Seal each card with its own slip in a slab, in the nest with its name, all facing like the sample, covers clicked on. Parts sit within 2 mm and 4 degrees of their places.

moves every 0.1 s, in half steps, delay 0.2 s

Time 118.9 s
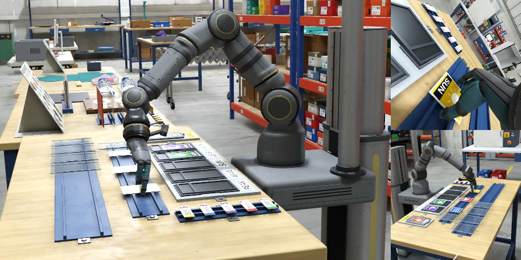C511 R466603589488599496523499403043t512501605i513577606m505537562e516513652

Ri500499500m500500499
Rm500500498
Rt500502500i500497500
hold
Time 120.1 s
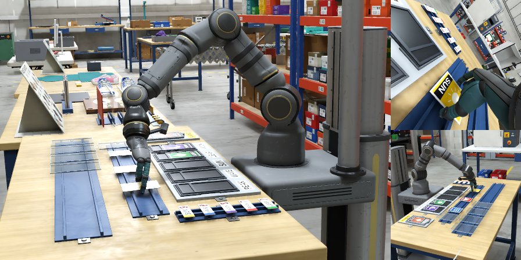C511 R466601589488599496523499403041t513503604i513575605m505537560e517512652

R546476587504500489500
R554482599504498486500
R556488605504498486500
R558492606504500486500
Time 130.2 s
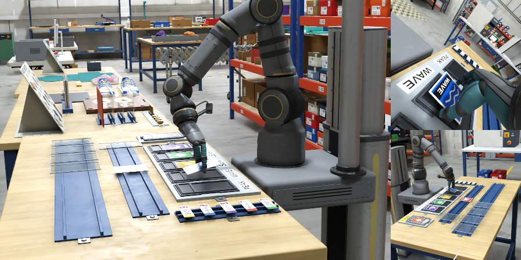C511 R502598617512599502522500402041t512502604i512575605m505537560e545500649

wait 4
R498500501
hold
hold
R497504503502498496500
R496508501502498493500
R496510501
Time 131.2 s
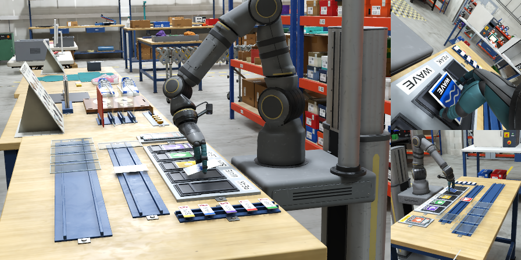C511 R502598617512599502522499402041t512502604i512575605m505537560e545500650

R497508500
R498506501
R497504500i500499500
R497504500t500501500
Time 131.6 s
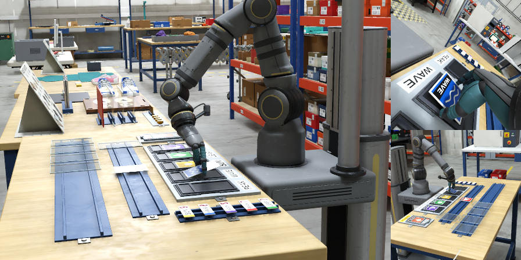C511 R502600617515599503523499403041t512502604i512575605m505537560e541501652

Rt500499500i500501500
R498502501t500498500i500501500
Rt500497500i500502500
Rt500497500i500503500
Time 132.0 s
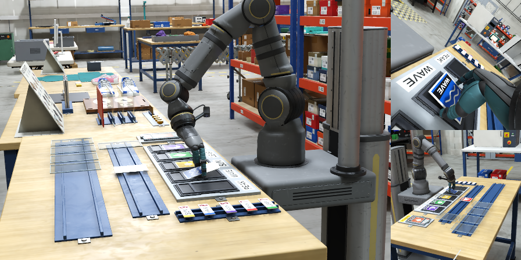C511 R501600617515599503523499403042t512502604i512575605m505537560e541501652

Rt500494500i500506500
Rt500496500m500500501
Rt500498500
R498496501t500501500m500500502
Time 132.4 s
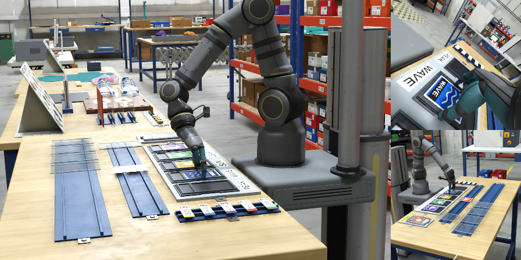C511 R501601617515599503523499403048t512498604i512579605m505537560e540501652

R498488501
R490480504500500503500i500499500
R472474511500500506500
R449472520498500510500
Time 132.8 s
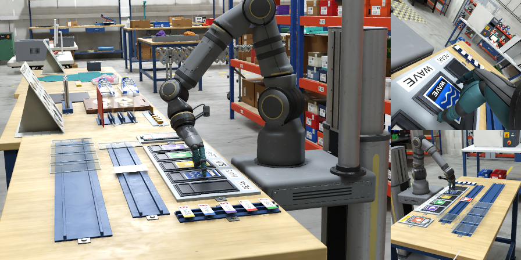C511 R501600617515599503523499403050t512497604i512582605m505537562e541501652

R421476531498500513500
R401482538496500517500
R385490544494500518500
R379496547496500520500
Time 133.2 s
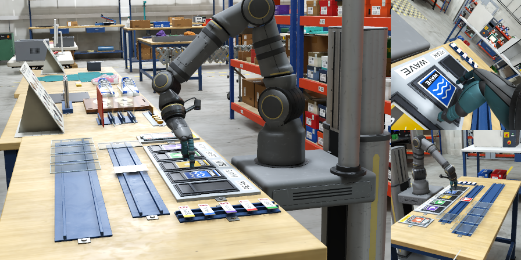C511 R492595621509600502523500403050t512497604i512581605m505537562e541501653

R376502549496500520500
R383508546496500520500
R398512541497500518500
R418516531497500515500
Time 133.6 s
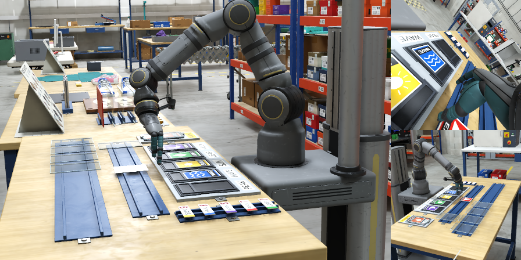C511 R470595629498600499523499403050t512497604i512581605m505537562e530506661

R442520521498500513500
R464520513
hold
R494504502500502503500
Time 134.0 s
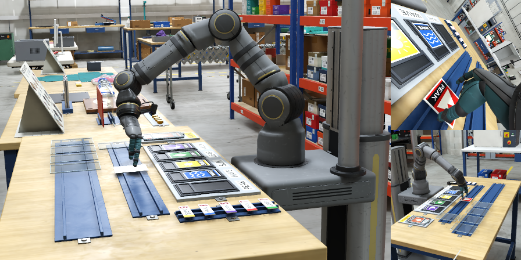C511 R456598634490599497523499403050t512497604i512581605m505537562e521513666

hold
hold
hold
hold
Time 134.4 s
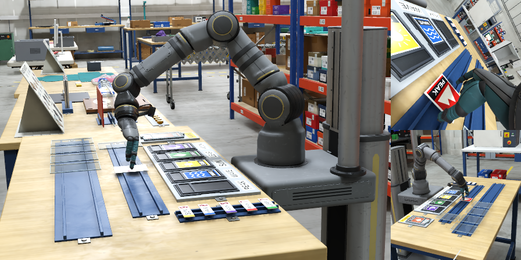C511 R455599634488599497523499403050t512497604i512581605m505537562e519514667

hold
R502500499
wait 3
R500510500
R500518500
R500522500
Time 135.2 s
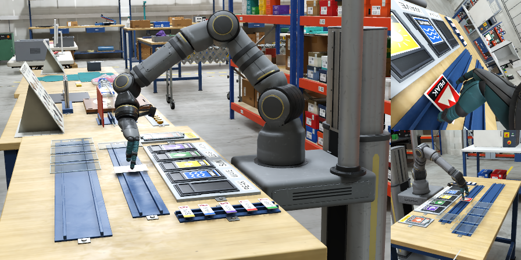C511 R455599634488599497523499403050t512497604i512581605m505537562e520514667

R498518501t500504500i500496500
R498512501t500506500i500494500
Rt500506500i500494500
R500502500t500506500i500494500
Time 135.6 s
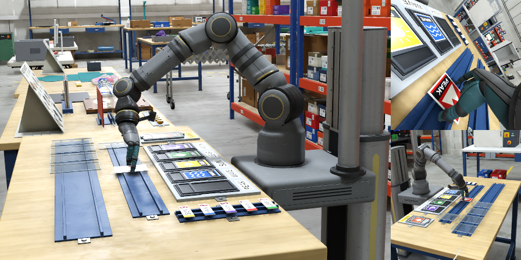C511 R455602634488599497523499403047t512499604i512579605m505537562e518515667

Rt500502500i500494500
Rt500502501i500497501m500500499
hold
Rm500500498
Rt501503500
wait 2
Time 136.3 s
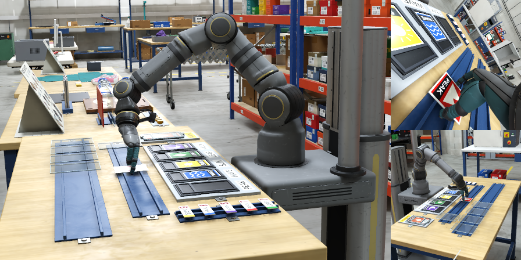C511 R455603634488599497523499403042t512502605i512575606m505537561e518515668

R500494500
R502486499
R511474491500498497500
R524466479500498494500
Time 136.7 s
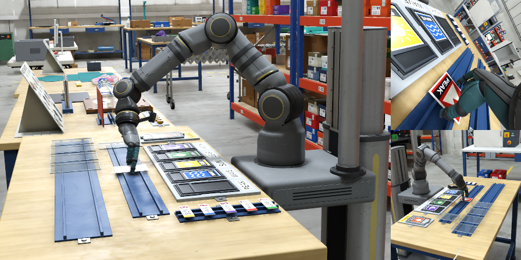C511 R455602634488599497523499403041t513502605i512575606m505537560e518515668

R545466461502500493500
R566470445502500490500
R583476431504500489500
R592482423502500487500
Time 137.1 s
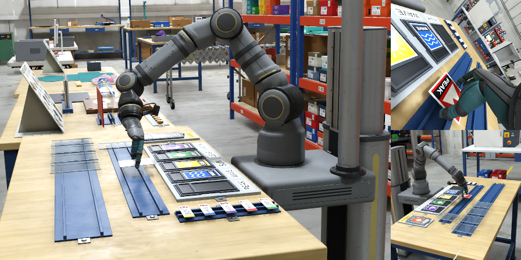C511 R460597630491600497523499403041t513502605i512575606m505537560e521512665

R598488418502500487500t499503500m500500499
R601492418501500486500
R599496419503500485500
R598500418503500485500
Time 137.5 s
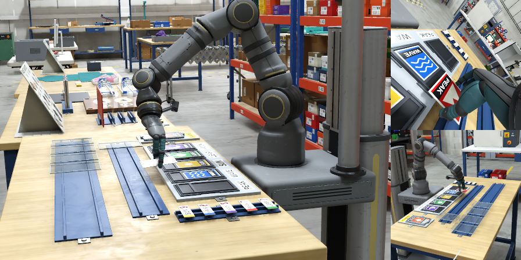C511 R477594616498600499523500403041t513502604i512575606m505537560e531505658

R598504418503500485500
R595508420502500487500
R586512431501500489500
R569514443502500490500
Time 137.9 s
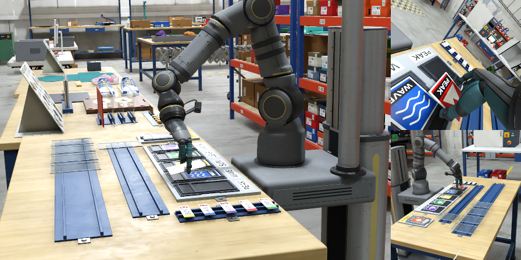C511 R495594602507600501523500403041t512502604i512575606m505537560e540501650

R550516460501500492500
R532518473
R515514487
R506506495
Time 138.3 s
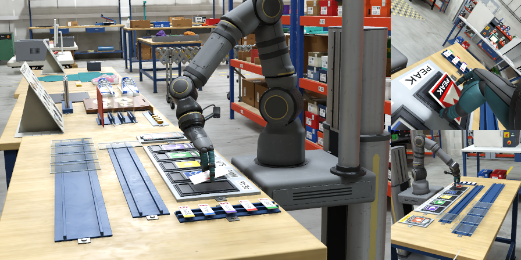C511 R507597592512599502523500403041t512502604i512575606m505537560e544500646

hold
hold
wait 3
R497500503
hold
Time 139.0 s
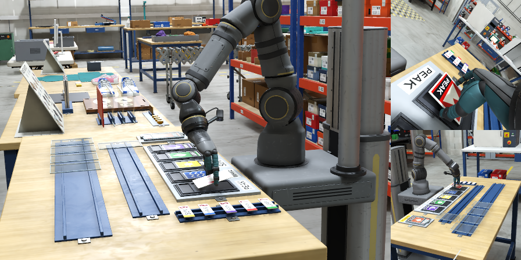C511 R508598591512599502523499403041t512502604i512575606m505537560e543500646

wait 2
R499504498
R499508498
R499510498
R498508501
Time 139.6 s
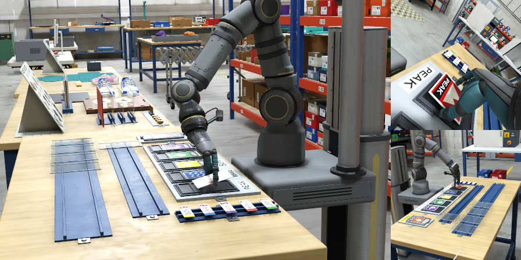C511 R508598591512599502523499403041t512502604i512575606m505537560e543500646

R498506501
R497504500t500502500
R497504500t500501500i500499500
Rt500499500i500501500
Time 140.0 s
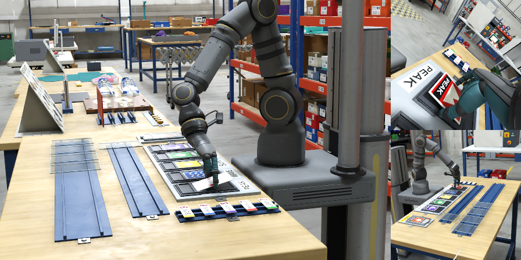C511 R508600591512599502523499403041t512502604i512575606m505537560e541501647

R498502501t500499500i500502500
Rt500498500i500502500
Rt500497500i500503500
Rt500496500i500503500
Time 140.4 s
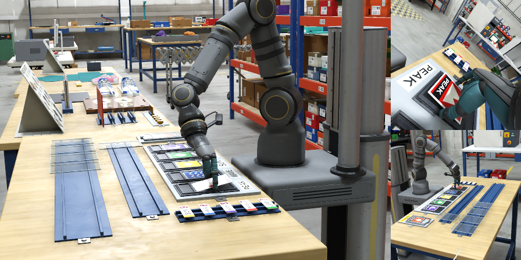C511 R508601591512599502523499403043t512502604i512576606m505537560e540501647

Rt500496500
R498498501t500497500
R498492501t500499500
R498486501
R500478500i500501500m500500501
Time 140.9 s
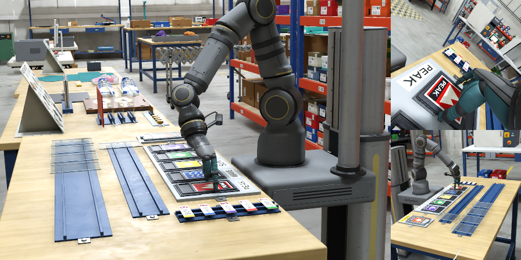C511 R508601591512599502523499403049t512497604i512580606m505537560e540501647

R500474500t501500500m500500502
R500480500
Ri501501500m500500502
R498496501
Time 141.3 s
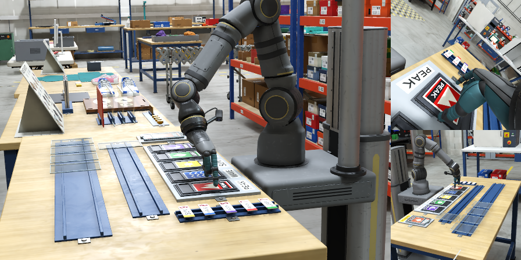C511 R508597591512599502523499403050t512497604i512581606m505537560e543500646

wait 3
Rt500499500i500501499
Rt500497500i500504499
Rt500495500i500506499
Rt500494499i500506499
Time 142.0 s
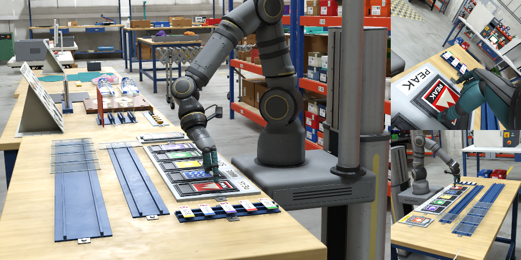C511 R508596591512599502523499403051t513496604i513582605m505537562e544500646

hold
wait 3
B499500500
B493500500
B480500499
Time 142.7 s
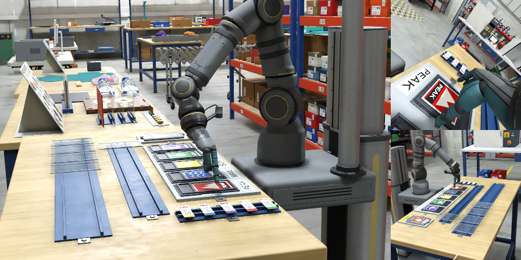C511 R508596591512599502523499403061t513490603i513589604m505537562e544500646

B465501499
B452501499
B443501499
B438501498
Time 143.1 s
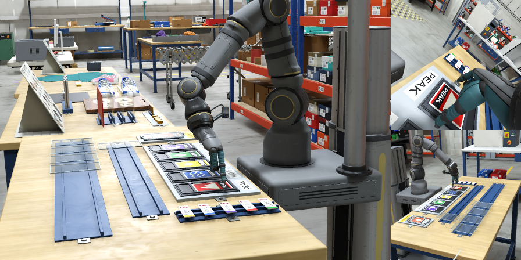C511 R514596592513599502522499403061t513490603i513589604m505537562e551500647

B436501498
B438501498
B444501498
B453501498
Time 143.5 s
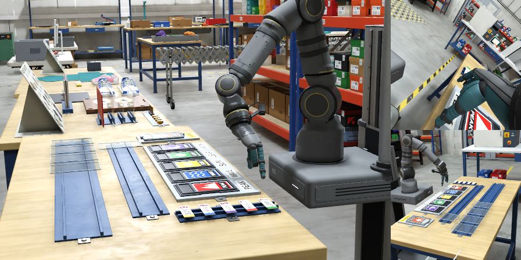C511 R539596598512599502522499402061t513490603i513589604m505537562e575500653

B466500499
B480500500
hold
hold
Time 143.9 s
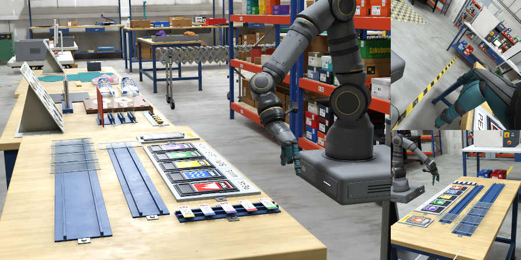C511 R558596603512599502522499402061t513490603i513589604m505537562e595500657

hold
hold
hold
hold
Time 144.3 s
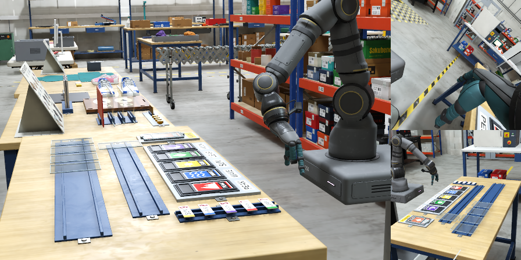C511 R559596603513599502522499402061t513490603i513589604m505537562e596500658

hold
R494490490500514500500t500504501i500495501
R487482479501526502500t500509500i500490499
R481478466503538503500t500511496i500489495
R479482460503542503500t500513489i500487487
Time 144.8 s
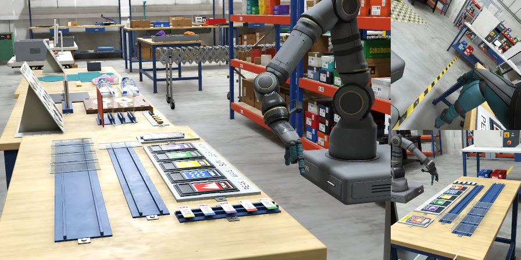C511 R559596603512599502520499402059t513490603i513587604m505537562e597500657

R476488454501544504500t500512487i500489488
R475492453501544504500t500511490i500490492
R475494453503544503500t501511495i501491497
R475496453503544503500t500500499i500499499m500500499
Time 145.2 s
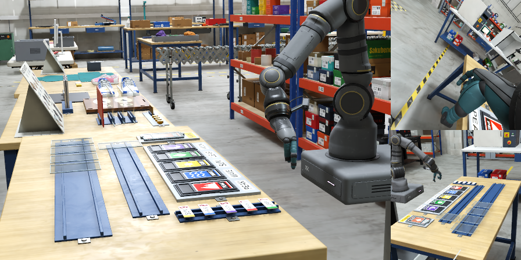C511 R556593596511599501496501400035t513506596i513570594m505537562e602499655

R475498453503544503500t500502499i500498500m500500501
R475498453501544504500i500499500m500499500
R475500453501544504500m500500499
R475500453501544504500i500498500m501500500
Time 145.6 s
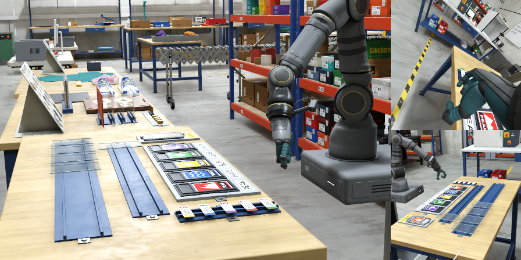C511 R552592587509600500469503405026t513512591i513564591m505537562e601499654

R477502452500544503500m500501500
R477500449500544503500m500500499
R477502452500544503500t501503500m499500500
R477504452503546503500t500501500i500499500
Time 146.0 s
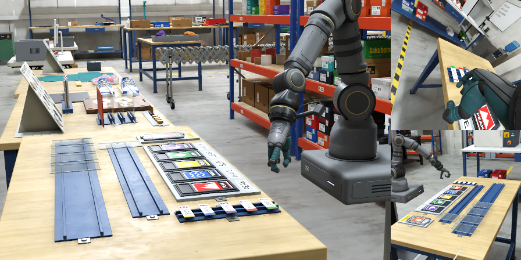C511 R547592579507600499445503416022t513514590i514562592m506537562e597500653

R476508454503546503500t500501500m500500501
R475508453502546506500i500499500
R475510453502544506500t500501500i500499500m500500499
R476512454502544506500t501502500i500501500m500500501
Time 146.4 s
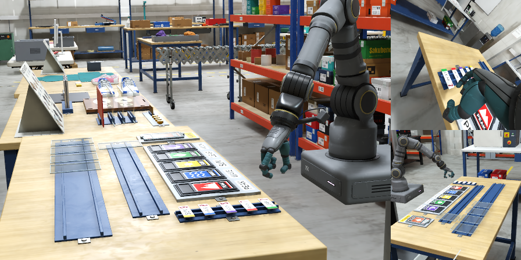C511 R544593570505600499425503434021t513516590i514561591m505537562e594502645

R478518456501544504500i500501500
R479522460501544504500t500501500m500500501
R484526469501540504500
R487526479501534504500
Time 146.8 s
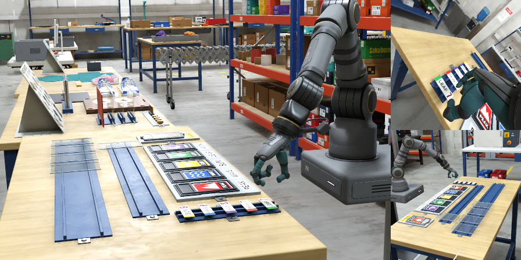C511 R539596562502600500410502456019t514517590i514561592m505537563e592506635

R494520490500522503500
hold
hold
hold
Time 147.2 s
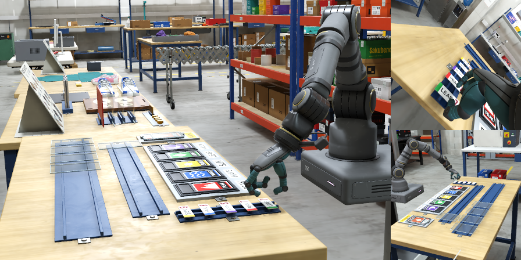C511 R537600557500600500403500476019t514518590i514562592m505537563e590511626

hold
R498508501
R498518501500500497500
R500522500
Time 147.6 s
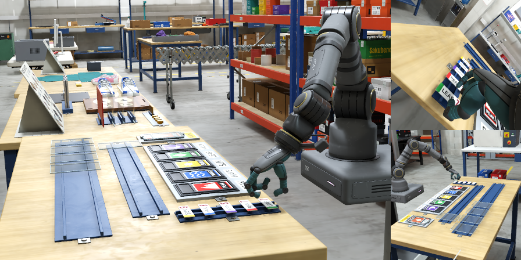C511 R537601557500600500403499477019t514518590i514562592m505537563e590511626

R500518500t500503500i500497500
R500512503t501505500i501495500
R500506503
Ri501495500
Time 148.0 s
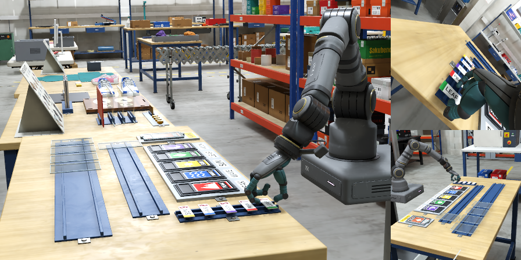C511 R537604557501600500403501477017t514519590i514560592m505537563e590512624

Ri500495500
Rt500501500i500495500
Rt500502500i500495500
Rt500499500i500499500
